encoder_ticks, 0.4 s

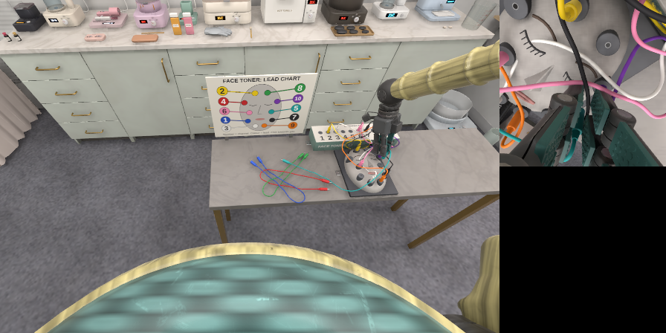R joints 116 39 18 84 -59 -62 166, 730 -517 106, -28 -18 -94, 55 -84 -1, 11. Torso joints 788. Base. Camera 125 -1 808, 60 0 -80, 0 -100 0
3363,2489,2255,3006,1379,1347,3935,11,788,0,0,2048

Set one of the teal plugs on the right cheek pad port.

3383,2492,2241,3047,1368,1363,3959,6,787,0,0,2048
